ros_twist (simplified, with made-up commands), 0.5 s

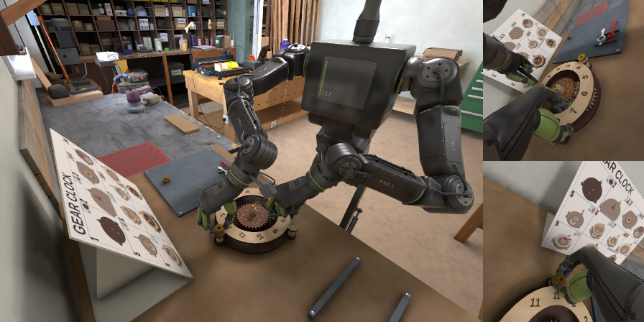R 633 -42 912, 0 1 -100, 86 -50 0, 17, tips 14 28 124, 24 59 125, 6 61 125, -10 42 56, -22 42 51. L 466 48 895, 2 -1 -100, -63 78 -2, 26, tips 15 -27 124, 24 -67 125, 7 -68 125, -10 -43 56, -22 -42 51. Base. Camera 886 252 1362, -63 -55 -54, -67 74 2

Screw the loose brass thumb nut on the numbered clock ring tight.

right_twist: {linear: {x: 0.000, y: 0.002, z: -0.001}, angular: {x: -0.01, y: 0.01, z: -0.79}}
right_gripper: {position: 0.015}
right_thumb: {thumb_x: -0.007, thumb_y: -0.033, thumb_z: 0.008}
right_index: {index_x: 0.004, index_y: 0.018, index_z: 0.007}
right_middle: {middle_x: 0.002, middle_y: 0.015, middle_z: 0.006}
right_ring: {ring_x: 0.000, ring_y: 0.000, ring_z: 0.000}
right_little: {little_x: 0.000, little_y: 0.000, little_z: 0.000}
left_twist: {linear: {x: 0.000, y: 0.001, z: 0.000}, angular: {x: 0.00, y: 0.00, z: 0.00}}
left_gripper: {position: 0.011}
left_thumb: {thumb_x: 0.000, thumb_y: 0.000, thumb_z: 0.000}
left_index: {index_x: 0.000, index_y: 0.000, index_z: 0.000}
left_middle: {middle_x: 0.000, middle_y: 0.000, middle_z: 0.000}
left_ring: {ring_x: 0.000, ring_y: 0.000, ring_z: 0.000}
left_little: {little_x: 0.000, little_y: 0.000, little_z: 0.000}
cmd_vel: {linear: {x: 0.000, y: 0.000}, angular: {z: 0.000}}
